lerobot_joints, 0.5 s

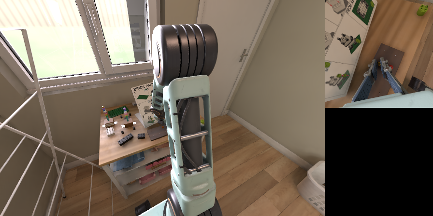R joints 5 18 -5 128 -55 21 91, 478 -162 37, 30 -37 -88, -78 -63 0, 12. Torso joints 146. Base. Camera -1 99 596, 72 -33 -60, -42 -91 0
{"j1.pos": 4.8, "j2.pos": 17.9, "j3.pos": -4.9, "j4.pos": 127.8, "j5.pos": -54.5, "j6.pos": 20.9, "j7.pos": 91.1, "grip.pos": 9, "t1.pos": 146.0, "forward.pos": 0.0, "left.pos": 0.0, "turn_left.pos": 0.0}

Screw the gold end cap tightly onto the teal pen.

{"j1.pos": 8.1, "j2.pos": 12.0, "j3.pos": 1.7, "j4.pos": 125.0, "j5.pos": -43.1, "j6.pos": 27.0, "j7.pos": 76.1, "grip.pos": 6, "t1.pos": 146.0, "forward.pos": -0.1, "left.pos": 0.0, "turn_left.pos": 0.0}
